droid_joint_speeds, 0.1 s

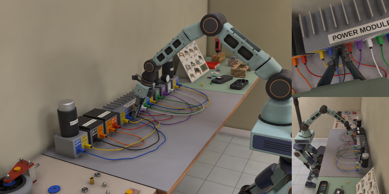R joints -2 46 -1 85 1 27 0, 706 16 51, 38 1 -92, 2 -100 0, 12. Torso joints 308. Base. Camera -121 1290 661, 49 -81 -33, -86 -50 -3

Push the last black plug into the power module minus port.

[0.00, 0.02, 0.00, -0.04, 0.00, 0.02, 0.00, 1.00, 0.000, 0.000, 0.000, 0.00]
